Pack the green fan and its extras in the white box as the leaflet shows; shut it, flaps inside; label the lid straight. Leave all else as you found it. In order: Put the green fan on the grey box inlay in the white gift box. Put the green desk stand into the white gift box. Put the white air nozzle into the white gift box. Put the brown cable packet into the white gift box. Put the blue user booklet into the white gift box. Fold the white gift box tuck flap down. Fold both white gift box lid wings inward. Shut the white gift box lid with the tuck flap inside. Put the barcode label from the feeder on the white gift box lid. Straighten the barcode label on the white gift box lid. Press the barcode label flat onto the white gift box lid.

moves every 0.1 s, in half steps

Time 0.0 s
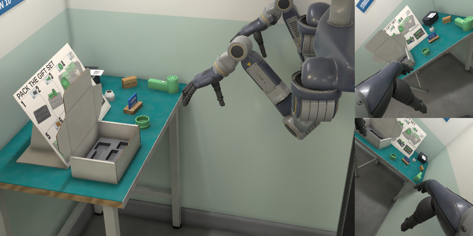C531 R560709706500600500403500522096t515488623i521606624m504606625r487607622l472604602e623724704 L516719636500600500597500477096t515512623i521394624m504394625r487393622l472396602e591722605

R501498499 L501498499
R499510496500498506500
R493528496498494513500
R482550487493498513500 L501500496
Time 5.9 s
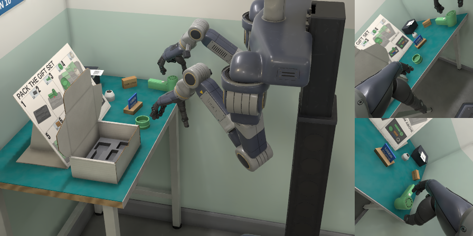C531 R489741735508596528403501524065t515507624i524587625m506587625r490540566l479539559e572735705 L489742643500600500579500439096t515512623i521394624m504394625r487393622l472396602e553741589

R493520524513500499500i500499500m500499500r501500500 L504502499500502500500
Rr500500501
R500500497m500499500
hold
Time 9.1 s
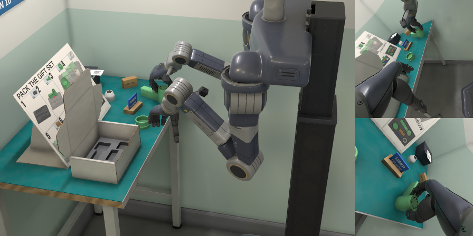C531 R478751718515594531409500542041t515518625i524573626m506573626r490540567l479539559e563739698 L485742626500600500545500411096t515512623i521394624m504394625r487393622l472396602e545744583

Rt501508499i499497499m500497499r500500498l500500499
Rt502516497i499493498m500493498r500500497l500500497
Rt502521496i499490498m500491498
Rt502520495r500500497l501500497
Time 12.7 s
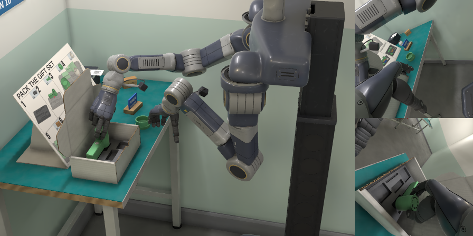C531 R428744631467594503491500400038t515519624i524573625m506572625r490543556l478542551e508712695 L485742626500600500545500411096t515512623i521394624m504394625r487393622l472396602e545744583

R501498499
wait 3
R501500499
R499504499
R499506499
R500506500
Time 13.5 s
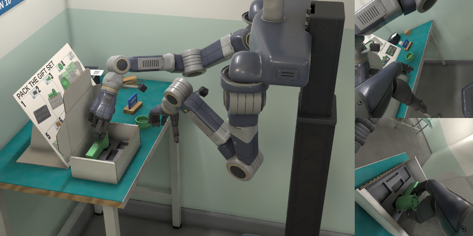C531 R428745631467594503491500400038t515519624i524573625m506572625r490543556l478542551e508712694 L485742626500600500545500411096t515512623i521394624m504394625r487393622l472396602e545744583

R501506499
R503506500
R503508500
R503510500
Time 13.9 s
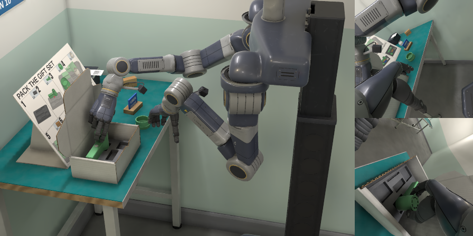C531 R427747631467594503491500400038t515519624i524573625m506572625r490543556l478542551e508713694 L485742626500600500545500411096t515512623i521394624m504394625r487393622l472396602e545744583

R501510499
R501510499
hold
hold
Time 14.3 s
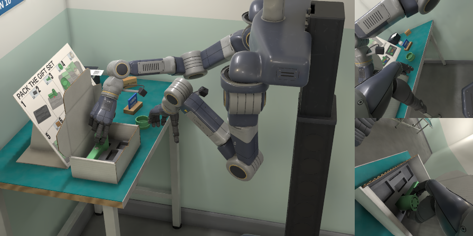C531 R427749631467594503491500400038t515519624i524573625m506572625r490543556l478542551e509714694 L485742626500600500545500411096t515512623i521394624m504394625r487393622l472396602e545744583

R501500499t502520496i498489498m500491498
Rt501509499i499495499m500496499
Rt500499500i500501500m500501500
Rt500499500i500502500m500502500
Rt500498500i500503500m500503500
Rt500497500i500504500m500504500
Rt500497500
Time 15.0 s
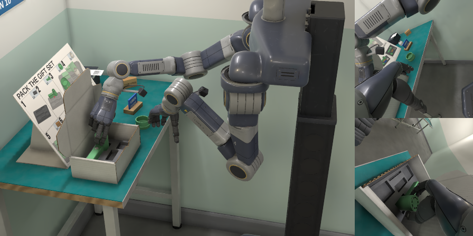C531 R427750631467594503491500400046t515515624i524577625m506576625r490543556l478542551e509714694 L485742626500600500545500411096t515512623i521394624m504394625r487393622l472396602e545744583

Rt500498500i500503500m500503500r500499501l500499501
Rt500500499r500500503
R503498500t500501500r500498506l501498505
Rr500499503l501499503
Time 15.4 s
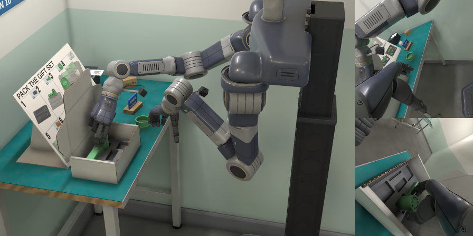C531 R427750631467594503491500400049t515515624i524579625m506578625r490542560l478540554e509714694 L485742626500600500545500411096t515512623i521394624m504394625r487393622l472396602e545744583

R503492500r500497504l501499506
R501484499r500498503
R501472499r500499503l500499504
R503462497r500500502l500500502
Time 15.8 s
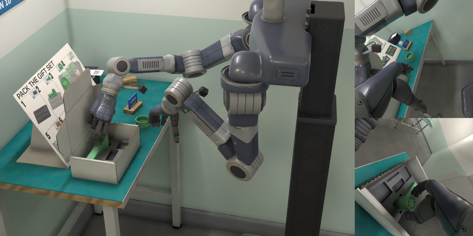C531 R428745631467594503492500400049t515515624i524579625m506578625r490540564l478539559e508713694 L485742626500600500545500411096t515512623i521394624m504394625r487393622l472396602e545744583

R501450499
R500442500r500501502
R503458500
R504482499
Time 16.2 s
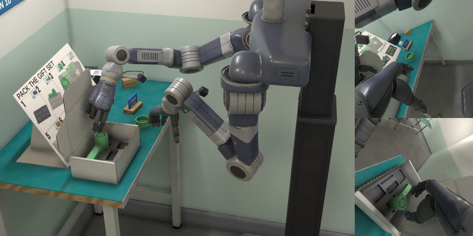C531 R428736631467594503492500400049t515515624i524579625m506578625r490540566l478539560e506709695 L485742626500600500545500411096t515512623i521394624m504394625r487393622l472396602e545744583

R501496499
hold
Rt500498500i500501500m500502500
R506486503500506500500t500490500i500510500m500510500 L504500482
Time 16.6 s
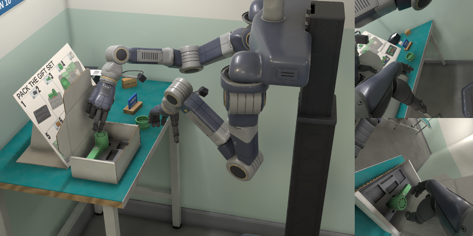C531 R428736631467594503491500400050t515514624i524580625m506580625r490540566l478539560e506708695 L486742626500600500545500411096t515512623i521394624m504394625r487393622l472396602e545744583

R514468509497512500500t500488500i500511500m500512500e504490518 L506500458
R537460526494524500500t500491500m500509500 L509500438
R562466549493540499500 L510498431
R573480566489550494500 L509498449
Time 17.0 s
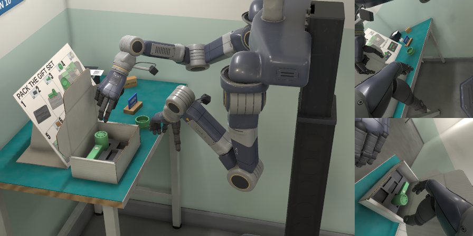C531 R437728639468595506468496405072t515503625i524590625m506590625r490540566l478539560e512710703 L487742613499600501545501411096t515512623i521394624m504394625r487393622l472396602e545747573

R573492577486552489500 L506500480
R562514585483550480500
R547536591480546472500e571538523
R545542591479542467500e568532517
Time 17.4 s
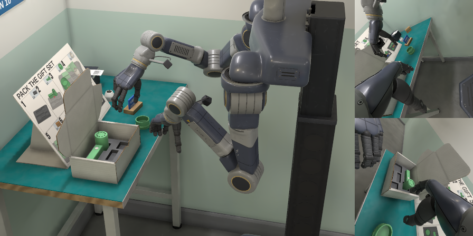C531 R450733658486599501435492425072t515503624i524590625m506590625r490540566l478539560e529720710 L487742612500600500545500411096t515512623i521394624m504394625r487393622l472396602e545747571

R552534589480542469500e566530510
R548542571480542472500e562534498
R535562547483540474500
R520566526487530482500
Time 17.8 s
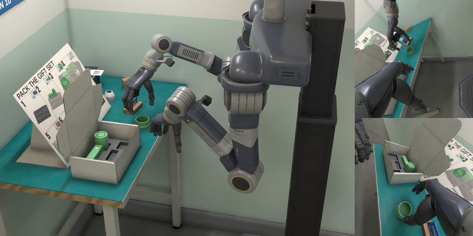C531 R460744672505599488414498449072t515503624i524590625m506590625r490540566l478539560e544729709 L487742612500600500545500411096t515512623i521394624m504394625r487393622l472396602e545747571

R507556510492520489500 L500500497
R501536501496510493500
R501514499
hold
